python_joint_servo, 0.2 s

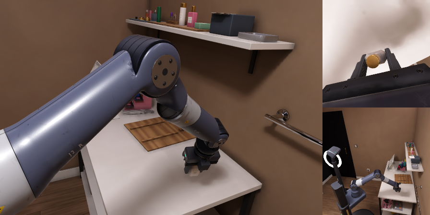R joints 44 69 57 30 46 -80, 565 -384 92, 39 11 -91, 28 -96 0, 43. Torso joints 583. Base. Camera -90 -279 605, 92 4 -40, 7 -100 7
arm.servo_j([0.774, 1.204, 0.991, 0.518, 0.801, -1.391])
arm.gripper.move(0.043)
torso.move(0.583)
base.move(0.000, 0.000, 0.000)

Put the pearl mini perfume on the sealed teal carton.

arm.servo_j([0.774, 1.203, 0.991, 0.518, 0.800, -1.391])
arm.gripper.move(0.034)
base.move(0.032, 0.043, -0.061)
